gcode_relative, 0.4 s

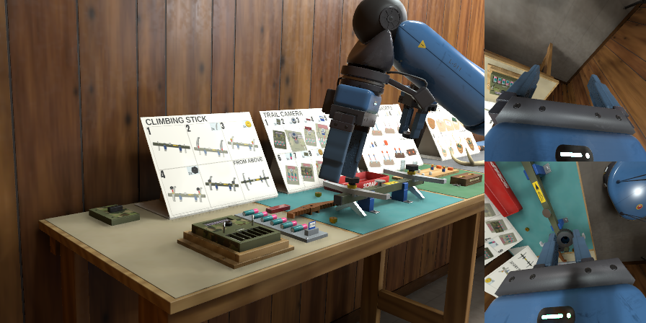R 416 -305 1065, 19 -6 -98, -84 50 -20, 31. L 410 447 1082, 17 12 -98, -2 99 12, 94. Base. Camera 217 1174 1226, 43 -88 -18, -90 -44 2

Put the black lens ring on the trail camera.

T1 G91 G1 X2.2 Y106.6 Z0.3 A-3.6 B1.5 C37.1 S0.0
T2 G91 G1 X-0.3 Y0.4 Z-0.2
